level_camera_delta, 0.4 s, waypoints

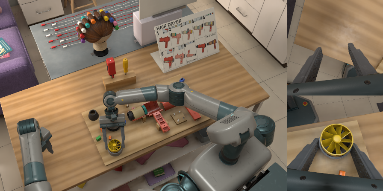R -145 1465 755, 6 82 -57, -99 0 -11, 76. L -448 1322 623, 0 100 0, 54 0 84, 63. Base. Camera 1502, 0 80 59, 100 0 0

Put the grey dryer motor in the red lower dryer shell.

R507466507505494501493 L500500500
